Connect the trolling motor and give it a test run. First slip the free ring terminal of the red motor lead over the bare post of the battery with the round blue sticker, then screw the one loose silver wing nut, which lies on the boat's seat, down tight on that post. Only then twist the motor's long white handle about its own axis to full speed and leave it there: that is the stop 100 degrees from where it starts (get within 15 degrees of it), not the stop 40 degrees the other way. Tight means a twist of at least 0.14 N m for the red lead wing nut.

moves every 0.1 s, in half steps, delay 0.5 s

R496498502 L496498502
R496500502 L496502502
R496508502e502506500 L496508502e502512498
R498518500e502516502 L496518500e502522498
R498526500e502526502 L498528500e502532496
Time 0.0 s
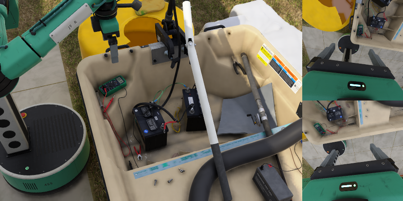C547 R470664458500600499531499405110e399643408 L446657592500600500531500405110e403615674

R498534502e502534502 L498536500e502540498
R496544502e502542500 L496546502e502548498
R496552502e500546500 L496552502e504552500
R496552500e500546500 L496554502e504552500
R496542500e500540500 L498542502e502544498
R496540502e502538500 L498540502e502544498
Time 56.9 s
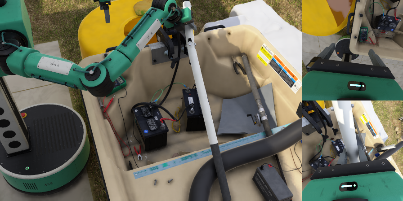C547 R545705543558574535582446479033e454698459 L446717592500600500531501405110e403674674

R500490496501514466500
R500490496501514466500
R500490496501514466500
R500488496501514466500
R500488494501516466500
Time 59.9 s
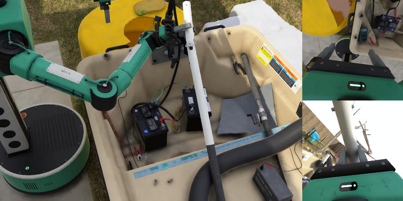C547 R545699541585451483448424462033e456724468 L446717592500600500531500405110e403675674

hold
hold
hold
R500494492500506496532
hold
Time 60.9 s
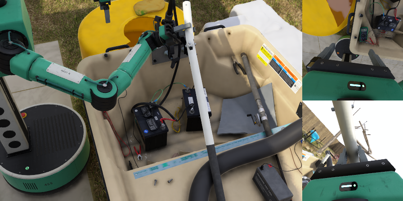C547 R545698541585450482447424462043e456724468 L446717592500600500531501405110e403675674

R464518507
R454524510
R445530514e496514498
R439534514
R443528514
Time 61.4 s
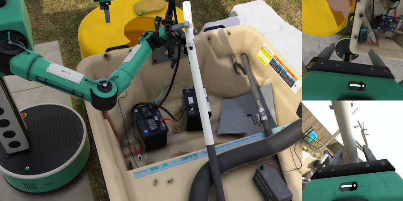C547 R545699541584449480446424463065e456725468 L446717592500600500531501405110e403675674

R452524512
R466516509
R476510507
hold
R494500502
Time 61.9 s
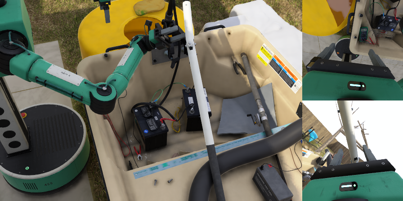C547 R532706543584449481446424463065e454728467 L446717592500600500531501405110e403675674

hold
hold
hold
hold
R498498500
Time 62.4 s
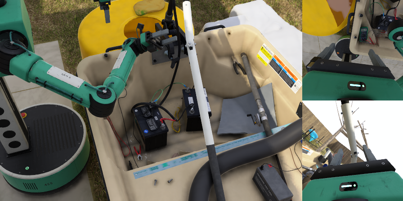C547 R525711545584449480446424463065e453732466 L446717592500600500531501405110e403675674

hold
hold
R498498500
hold
hold
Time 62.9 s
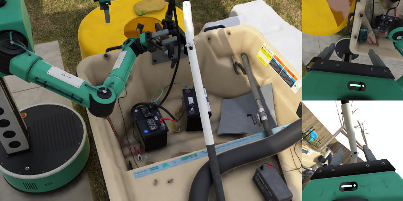C547 R525711545584449480446424463065e453732467 L446717592500600500531501405110e403675674

hold
hold
R498496500
hold
hold
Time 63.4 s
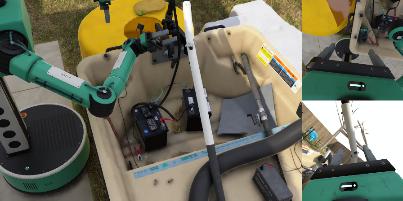C547 R525711545584449480446424463065e453732466 L446717592500600500531501405110e403675674

hold
hold
hold
hold
hold
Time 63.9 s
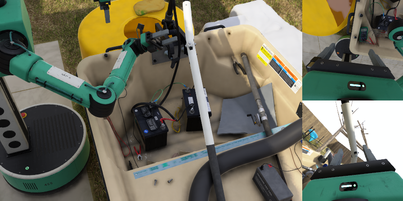C547 R525711545584449480446424463065e453732466 L446717592500600500531501405110e403675674

hold
hold
hold
hold
hold
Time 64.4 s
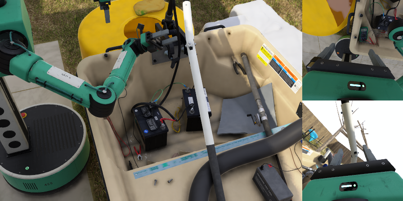C547 R525711545584449480446424463065e453732466 L446717592500600500531501405110e403675674

hold
hold
hold
hold
hold
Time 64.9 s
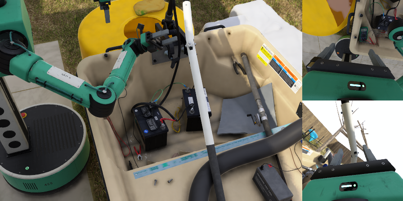C547 R525711545584449480446424463065e453732466 L446717592500600500531501405110e403675674

hold
hold
hold
hold
hold
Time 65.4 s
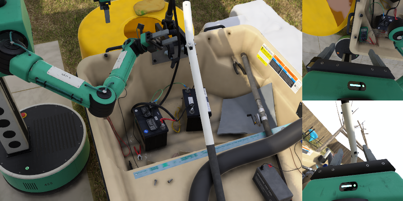C547 R525711545584449480446424463065e453732466 L446717592500600500531501405110e403675674

hold
hold
hold
hold
hold
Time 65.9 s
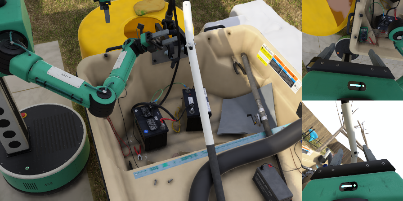C547 R525711545584449480446424463065e453732466 L446717592500600500531501405110e403675674

hold
hold
hold
hold
hold
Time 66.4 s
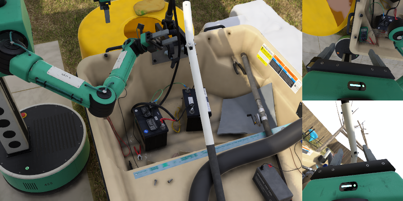C547 R525711545584449480446424463065e453732466 L446717592500600500531501405110e403675674

hold
hold
hold
hold
hold
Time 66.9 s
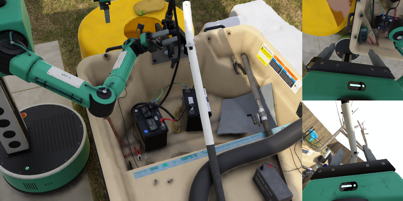C547 R525711545584449480446424463065e453732466 L446717592500600500531501405110e403675674

done
